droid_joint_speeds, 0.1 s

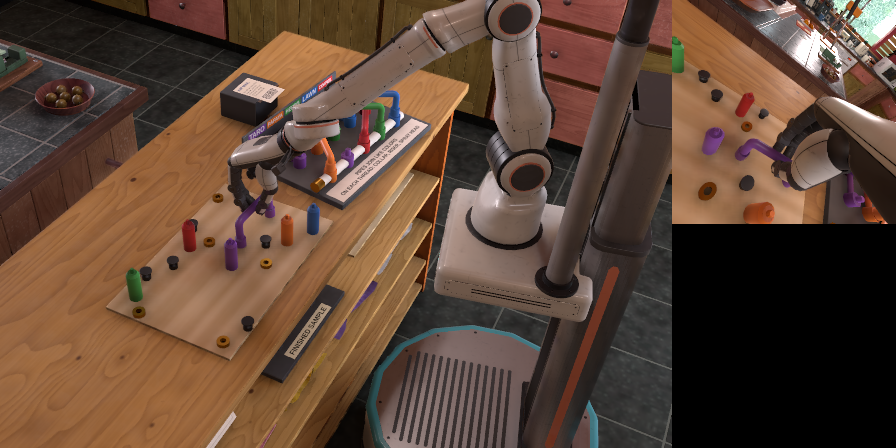R joints -19 8 122 -58 31 68, 600 128 91, 0 0 -100, 96 -27 0, 10, tips 21 52 176, 33 83 178, 9 83 177, -14 57 87, -30 57 79. Torso joints 511. Base. Camera 160 1437 1234, 15 -74 -65, -97 -23 5

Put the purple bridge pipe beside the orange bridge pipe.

[0.02, -0.22, -0.03, -0.07, 0.67, 0.19, 1.00, 0.000, 0.000, 0.000, 0.000, 0.000, 0.000, 0.000, 0.000, 0.000, 0.000, 0.001, -0.015, -0.011, 0.006, -0.014, 0.000, 0.000, 0.000, 0.00]
